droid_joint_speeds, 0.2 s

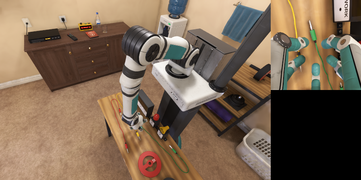R joints -17 59 122 -14 26 -96, 301 47 100, -39 -23 -89, -59 81 5, 47, tips 0 -34 146, 29 -9 146, 17 25 146, -18 24 146, -29 -9 146. Torso joints 845. Base. Camera 555 425 931, -32 -60 -73, -91 41 6

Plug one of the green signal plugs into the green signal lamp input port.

[-0.39, 0.22, -0.15, -0.72, 0.38, 0.69, 0.74, 0.000, -0.005, -0.002, -0.013, 0.004, -0.004, -0.005, -0.010, -0.004, 0.006, -0.010, -0.004, 0.010, 0.004, -0.004, 0.000, 0.000, 0.000, 0.00]
